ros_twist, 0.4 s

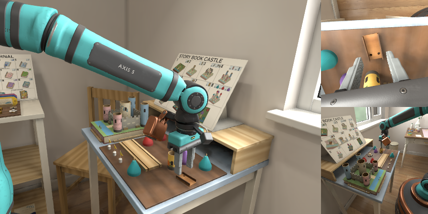R 584 -14 49, 1 0 -100, -89 -45 0, 45. Camera 335 -547 415, 28 91 -29, 96 -28 4

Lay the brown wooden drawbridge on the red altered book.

twist: {linear: {x: 0.001, y: 0.001, z: -0.054}, angular: {x: 0.00, y: 0.01, z: -0.02}}
gripper: {position: 0.045}
